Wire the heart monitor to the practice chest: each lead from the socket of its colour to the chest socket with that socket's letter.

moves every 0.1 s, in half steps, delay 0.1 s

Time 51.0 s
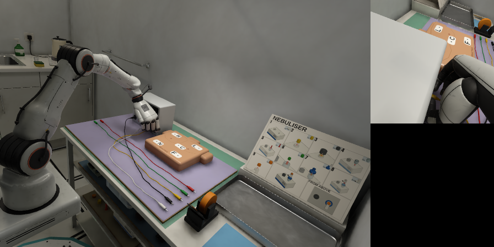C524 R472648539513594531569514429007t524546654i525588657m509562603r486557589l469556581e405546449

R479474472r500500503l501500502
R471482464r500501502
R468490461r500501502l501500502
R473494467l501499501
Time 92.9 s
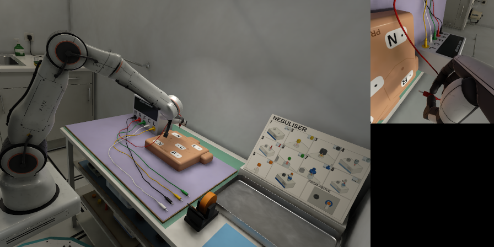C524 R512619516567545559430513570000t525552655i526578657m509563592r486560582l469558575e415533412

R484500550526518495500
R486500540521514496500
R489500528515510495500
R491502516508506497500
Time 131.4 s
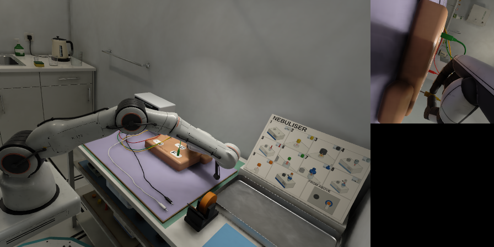C524 R541637496522531592403496524000t524553655i526578657m510564589r486561580l469559573e465577411

R498504499t503514493i503486492
R499506502t503516492i503484490
R497502501i502484490
hold
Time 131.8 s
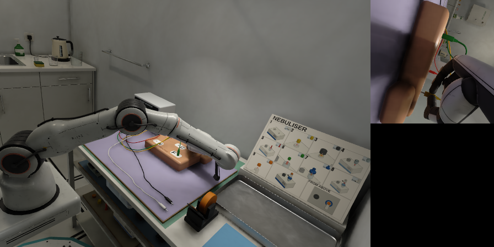C524 R541637496522531592403496524000t524553655i527578657m510564589r486561580l469559573e465577411

hold
hold
Rt504519490i504481488
R497500501t505524487i505477485
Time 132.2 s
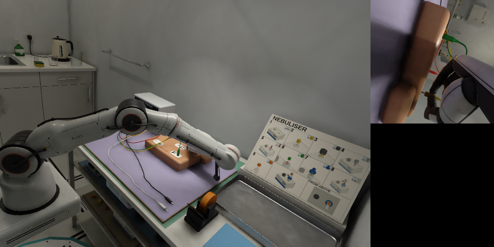C524 R541638496522531592403496524000t523553655i526578657m510564589r486561580l469559573e465577411

R497502501t505525486i505477484
R497506501
R496508500
R496510500
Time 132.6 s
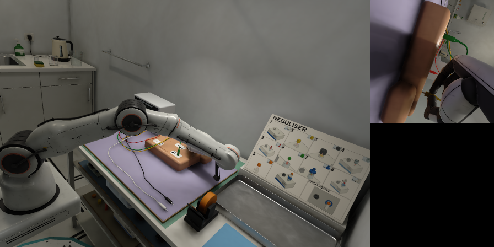C524 R541638496522531592403496524000t523553655i526578657m510564589r486561580l469559573e465577411

R496508500
R497512501
R497514501
R496514500
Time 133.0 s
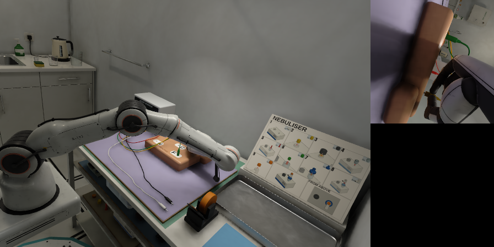C524 R541639496522531593403496524000t523553655i526578657m510564589r486561580l469559573e465578411

R496514498
R496512498
hold
R496512498499500502500
hold
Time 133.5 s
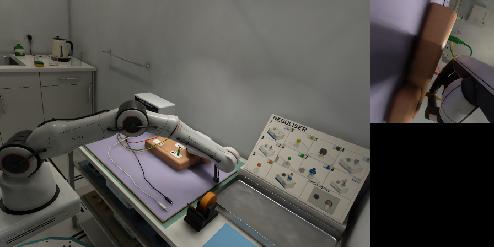C524 R541640496522531593403496524000t522554655i526578657m510564589r486561580l469559573e465579412

hold
R496508498t504513494i503487493
R496504498t501500500i500499500
Rt500499500i500501500
R498502499t500498500i499502500
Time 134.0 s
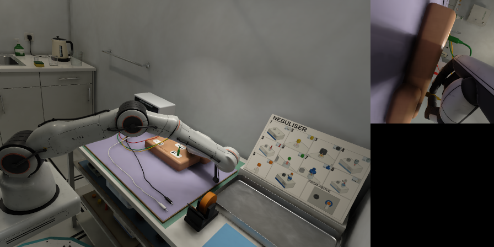C524 R541640496522531592403496524000t522553655i527578657m510564589r486561580l469559573e465579412

R497496501t500498500i499503500
R497494501t500497500i499503500
Rt501492500i499508499m500499506r500499502l501498503
Ri499506499m500498510r500497509l501497505
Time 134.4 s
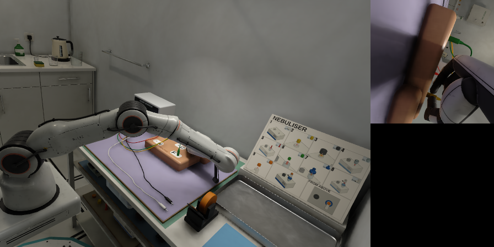C524 R541641496522531592403496524001t522550655i526581657m510564589r486561580l469559573e465579412

Rt502497500m499498511r500499507l501497508
Rt501501500i500501500m499500508r500499504l500499505
R496494490m500499504r500500503l501500503
R492488477m500500503l501500502
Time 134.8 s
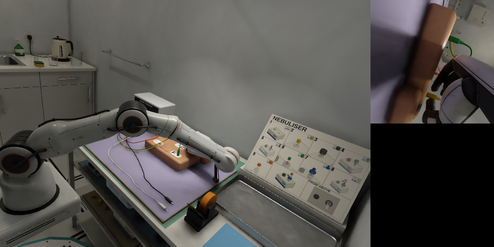C524 R541641496522531592403496524008t524545655i525587657m509561601r486559587l469556580e465579412

R492474473m500500503r500500503l501500502
R493464475r500500503l500500503
R493454484m500501502
R495450491r500499502l500500502
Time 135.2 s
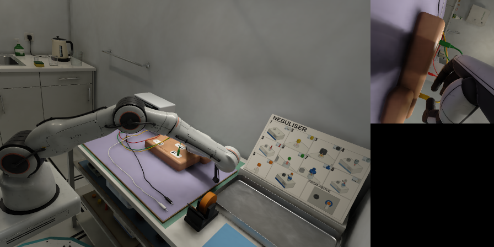C524 R540636491522531592403496525007t524546655i525588657m509561605r486558591l470556583e464574409

R497458497r500499502
R499472497l501500501
R498484499
hold
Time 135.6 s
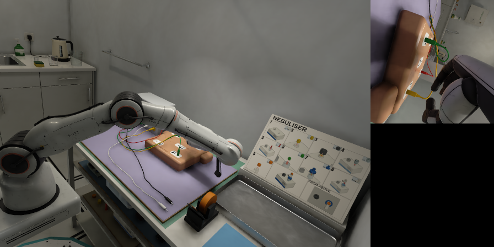C524 R539628490522531592403496524007t524546655i525588657m509562605r486557593l469556585e462570408

hold
hold
R495488491
R491478481498498499500
R484480465488492497500
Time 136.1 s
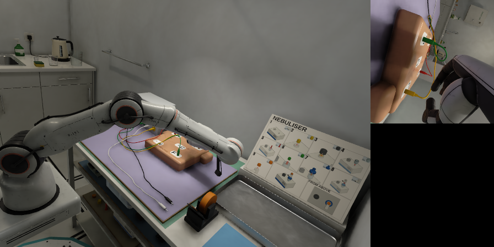C524 R539626489522531592403496524007t524546655i525588657m509562605r486557593l470556585e461569408

R479492457479486493500
R477502451471484492500
R476506449466482493500
R476508449466480493500
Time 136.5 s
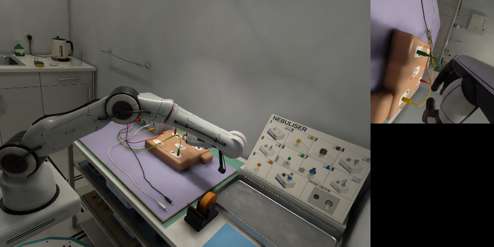C524 R535625480516543589401502517007t524546655i525588657m509562605r486557593l470556585e459565406

R477510451466480493500
R477512451466478493500
R477512451466480493500
R477514451464480492500
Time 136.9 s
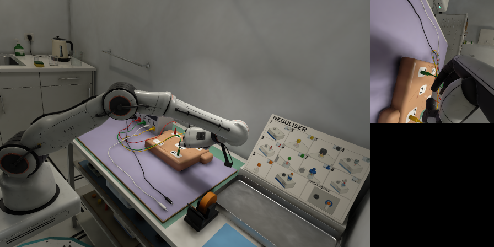C524 R530628468508562578401511501007t524546655i525588657m509562605r486557593l470556585e457563406

R476514453464480492500
R476514453464480492500
R477516451466480494500
R477514451466480494500
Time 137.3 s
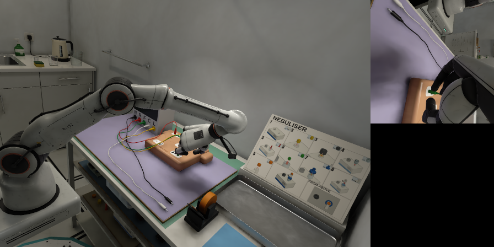C524 R525633457503579561403516484007t524546655i525588657m509562605r486557593l470556585e454559408

R475516451464480492500
R472516452464480492500
R474514453464480492500
R477516451464480494500
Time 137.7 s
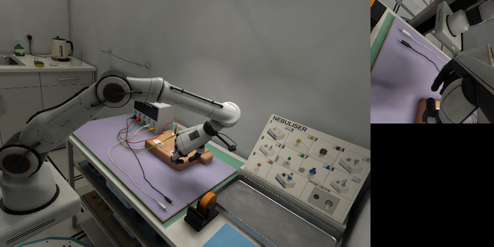C524 R520637445501592540407515466007t524546655i525588657m509562605r486557593l470556585e449555411

R475516451464480494500
R475516451464480492500
R475516451466480493500
R475518451466482493500
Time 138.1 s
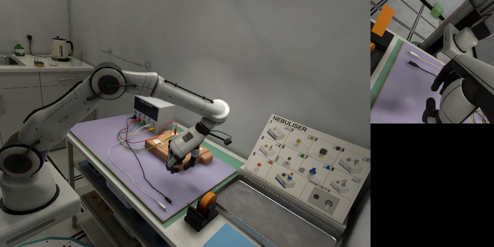C524 R515641433502599516414510450007t524546655i525588657m509562605r486557593l470556585e444550414

R475518451464482492500
R475518451464480492500
R477520451466480493500
R479520457468482493500
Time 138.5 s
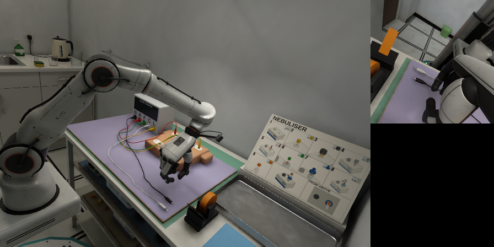C524 R511645421508599493422501437007t524546655i525588657m509562605r486557593l470556585e438546416

R482518465473486493500
R487518475478490495500
R492514484486494497500
R495508491492496499500
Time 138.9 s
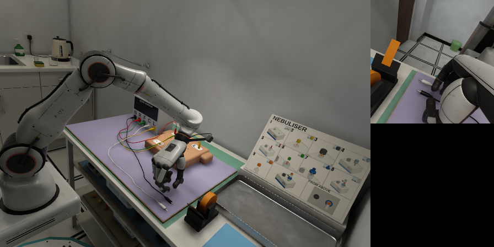C524 R508649412514596475430492429007t524546655i525588657m509562605r486557593l470556585e435544418

hold
hold
hold
hold
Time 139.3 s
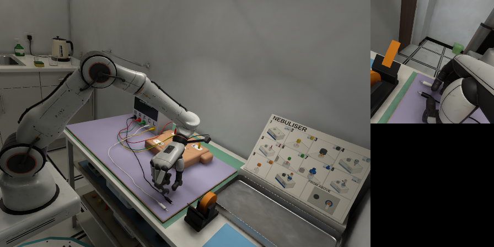C524 R507650411515595472431490429007t524546655i525588657m509562605r486557593l470556585e435544419

hold
R499500497
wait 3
R494508489
R489518480500502500500
R491524481
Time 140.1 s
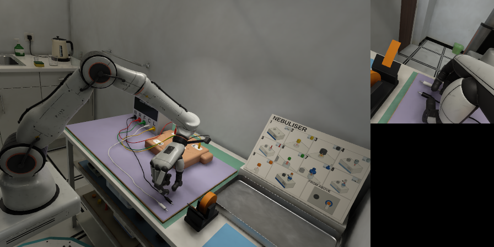C524 R507651410515595471431490429007t524546655i525588657m509562605r486557593l470556585e435544418

R494524489
R495520496
R498516499
R500514500
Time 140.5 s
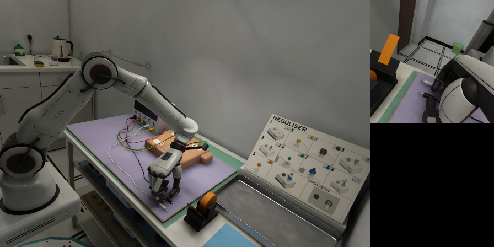C524 R506657408515595471430489429007t524546655i525588657m509562605r486557593l470556585e436545418

R498510499
R498508499
hold
Rt500498501
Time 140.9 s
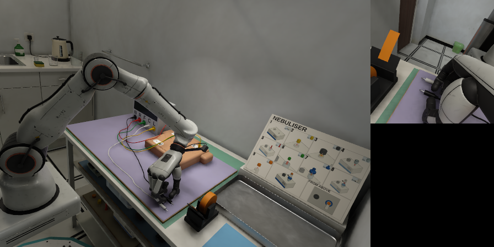C524 R506659408515595472430490429006t525548653i525588657m509562605r486557593l470556585e437546418

Rt499497502
R497504497t499500502i500497500
Rt499503502i500495500
hold
Ri501495500
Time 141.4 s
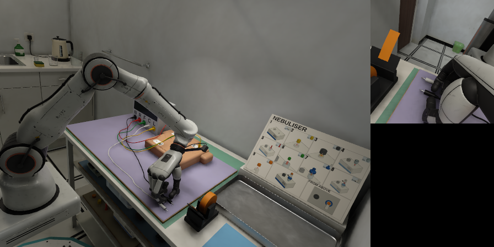C524 R506658408516595472430490429004t525548654i525585657m509562605r486557593l470556585e437546418

Rt500503501i501495500
Ri501495500
Rt500503500i500498500
Rt499504500i499501500
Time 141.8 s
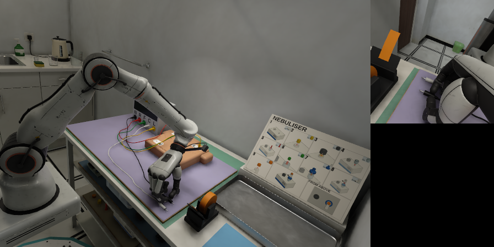C524 R506658408516595472430490429000t525549655i526580657m509562605r486557593l470556585e437546418

Rt499504500
hold
Rt499505500
hold
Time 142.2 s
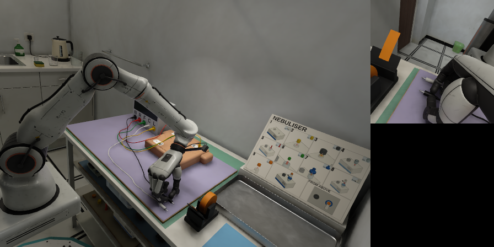C524 R506658408516595472430490429000t525551654i526581657m509562606r486557593l470556585e437546418

Rt499500500i500499499
Rt500501499i501496498m500500498r500500498l500500498
Rt500502499i501495498m500499495r500500496l500500496
Ri501497499r500500496l501500496
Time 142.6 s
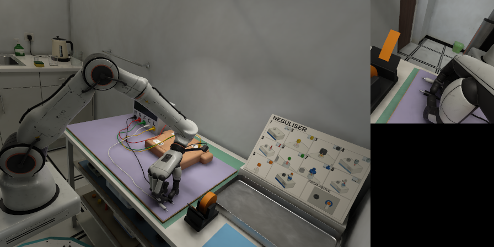C524 R506659408515595472430490429000t525552654i526580656m509562605r486557593l470556584e437546418

Ri500498499m500500495r500500496l501501496
Rm500500495r500500496l501501496
Rr499500496
Rm500500496r499501496l500501497
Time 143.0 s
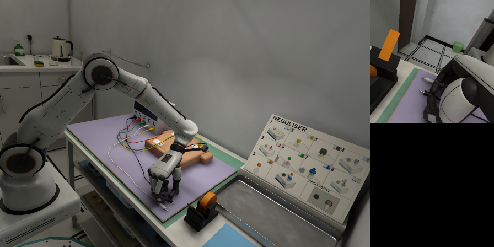C524 R506659408515595472430490429000t525552654i526579656m509562599r486557588l470557579e437546418

R495496496m500500496r500501496l500501497
R495488496
R499476497500502500500m500501497r500502498l500501498
R500466500503504499500i500499500m500501500r499502500l501500500
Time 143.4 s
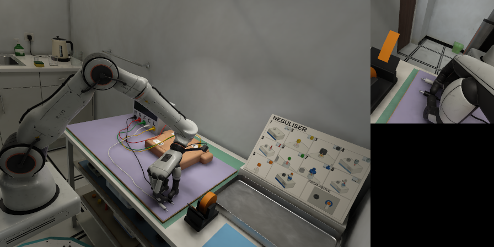C524 R506658408515595471430490429000t525552654i526579656m509562594r486558583l470558575e436545418

R499456502511508500500m500501502r499501502l500500501
R497448503517512501500l501499502
R497440507523516501500i500498499m500500502r500499502l501499502
R496438516528520501500
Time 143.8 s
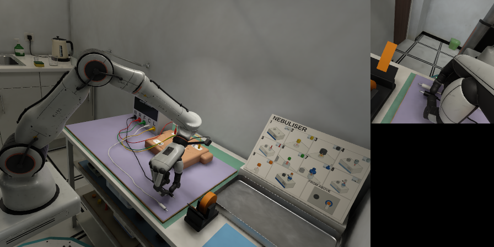C524 R505649409514597478426495433000t525553654i526579657m509563594r486559584l469558576e433542415

R492442525530522500500
R491446533530522500500m500500501
R488454540530522500500t500503499i500497499
R487462547532520502500m500500499r500501499l500501499
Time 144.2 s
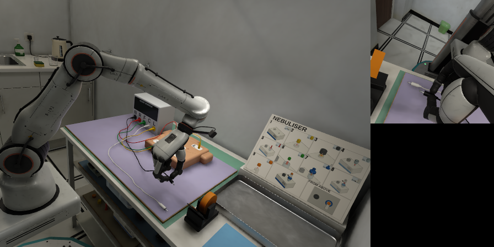C524 R504636415512599497417509446000t525553654i526579657m509562595r486558585l470557577e428538409

R485468552532520500500m500501498r500501498l500501498
R483472556532522500500t501504499i501496499m500501497r500501497
R483478558530522500500l500501498
R483484558532522500500i501496498m500500498
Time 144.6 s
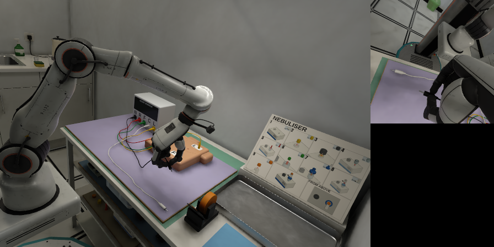C524 R501629427513597518409519463000t525553654i526579657m510563594r486559583l469558575e424535406

R483488558532520500500
R483492558532520500500
R482494560532522500500
R480494559532522500500
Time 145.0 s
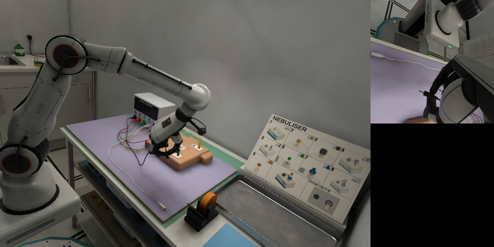C524 R498626441518591537405525483000t525553655i526578657m510563592r486560582l469559574e420533404

R480494559532522500500
R480496559532520500500
R481496557533520499500
R481496557533522499500
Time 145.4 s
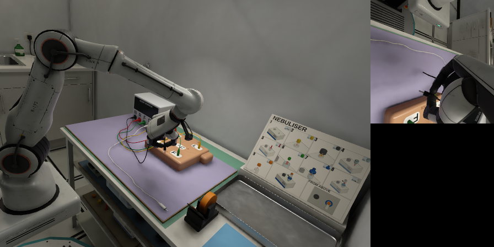C524 R495624456525581553404526505000t525553655i526578657m510563592r486560582l469559574e414531402

R480494559532522500500
R481496561532522500500
R480496559532522500500
R480496559533520499500
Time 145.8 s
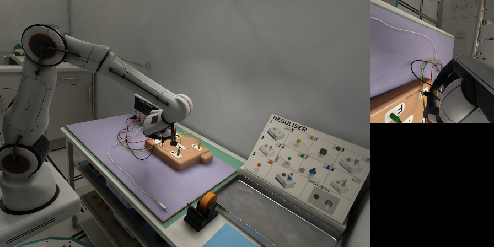C524 R492623470535567566406523527000t525553655i526578657m510563592r486560582l469559574e408529401

R480496559533520499500
R480498559532522500500
R477498560532522500500
R479498556530520500500
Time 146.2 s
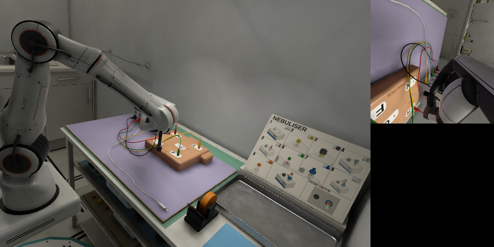C524 R489621484546550573412514546000t525553655i526578657m510563592r486560582l469559574e403528401

R481498551529518499500
R484500545524516499500
R486500533518512499500
R489500521513508499500
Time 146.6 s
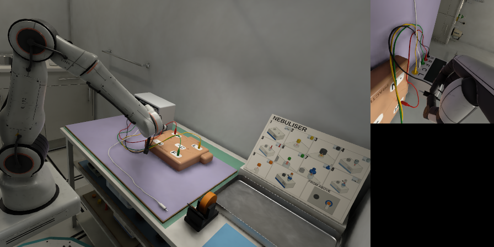C524 R486619496557535574420503560000t525553655i526578657m510563592r486560582l469559574e401527401

R492502510
Rt500503498i500498499m500500501
Rm500500502r500500501l501499502
Rm499499503r500500502
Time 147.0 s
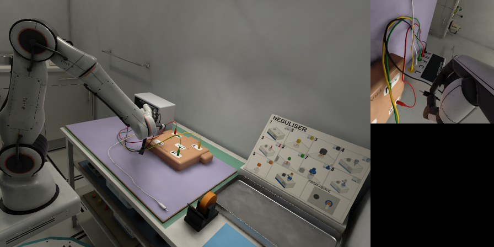C524 R485619499560531574422500563000t525553655i526578657m510563592r486560582l469559574e401527402

Ri500498499m499499503r500499503l501499502
R500502500m500500503l501499502
R500512500t501506497i501495497m500500501l501500500
R499524502t501508497i501493497m500501498r499501497l500501498
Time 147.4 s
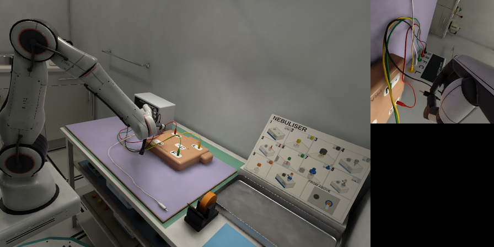C524 R485619499560531574422500563000t525553654i526579657m509562595r486559585l470557577e401528402

R497538501502500501500m500500496l500501497
R497546501m500500496r500501496l500501497
R500546500502500501500t501508496m500501496r500501497l500501498
R499538502i501493496r500502498l500501498
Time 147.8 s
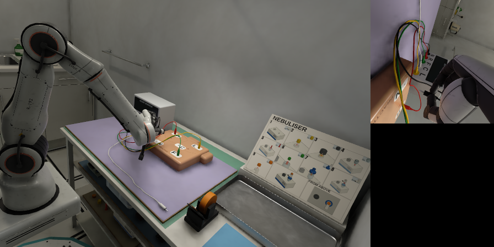C524 R485627499560530574422499563000t525553655i526579657m509562592r486559582l469558574e407529404

R498530499
R498522499
R499516497
R498512499
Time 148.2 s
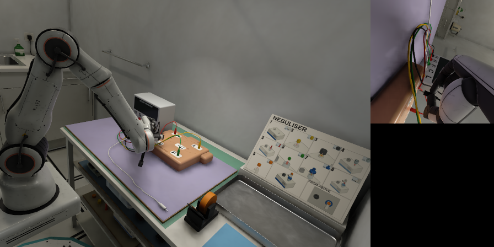C524 R485634499560530575422499563000t525553655i526579657m509564589r486561580l469559572e413531407

R499508502
R501504503
R500502500
R497502497
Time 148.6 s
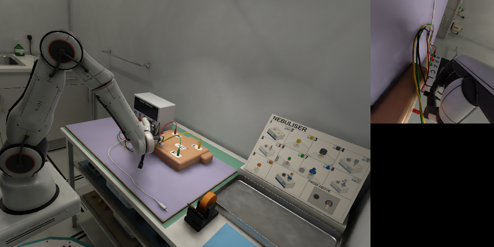C524 R485636500560530575422499563000t525553655i526579657m509564589r486561580l469559572e415532408

R496502494
R499502493t502509495i502492496r500500499
R499504497t502511494i502490495
R499506502t502513493i502489494
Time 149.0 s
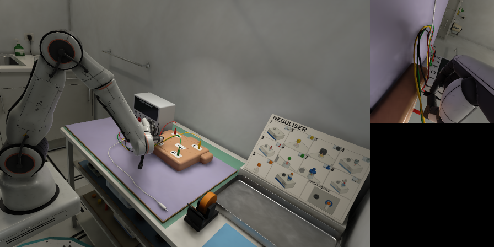C524 R485637499560530575422499563000t525553655i526579657m509564589r486561580l469559572e415532407

Rt503514493i502487493
Rt503516492i503486492
Rt504516491i503485491
hold
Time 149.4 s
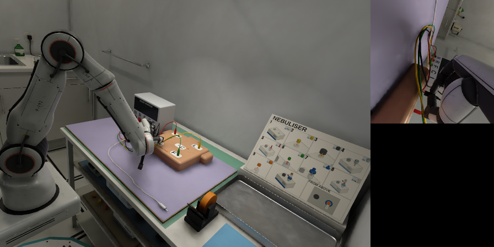C524 R485637499560530574422499563000t524554655i526578657m509564589r486561579l469559572e415532408

hold
hold
hold
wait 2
Rt504523487i504480488
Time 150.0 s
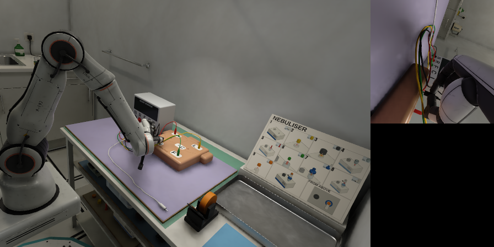C524 R485638499560530575422499563000t525554655i526578657m509564589r486561579l469559572e415532408

Rt504524485i505478486
R498502499t504525485i505477486
R498506499
R498508499t503525486i505476484
R498510499
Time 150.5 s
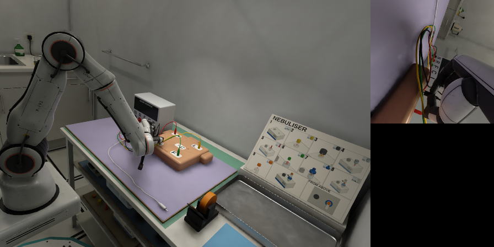C524 R485638499560530575422499563000t525554655i526578657m509564589r486561579l469559572e416532408

R498512499
R498514499
R498514499
R500516500
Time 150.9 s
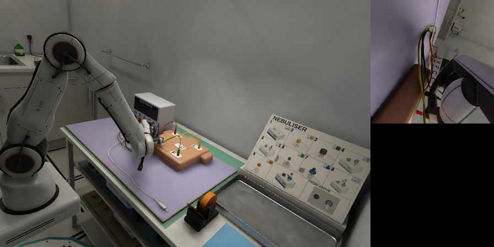C524 R485639499560530575422499563000t522554655i526578657m509564589r486561579l469559572e417532408

R500516500
R499514497
R499510497
hold
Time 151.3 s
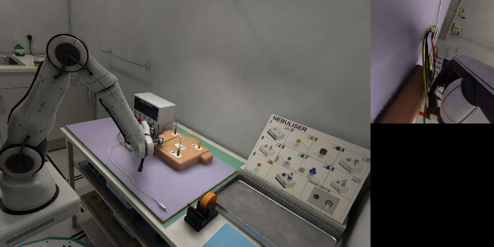C524 R485640499560530575422498563000t521554654i526578657m509564589r486561579l469559572e418533409

hold
R498508499t506522488i504478486m500500501r500500501l500500501
R498504499t505510493i502489492m500499507r500497504l501499502
R498502499t503497499i499503498m500497511r500499507l501498506
Rt503492500i498509499m500499508r500498508l501498507
R499500497t503492501i499510500m500500504
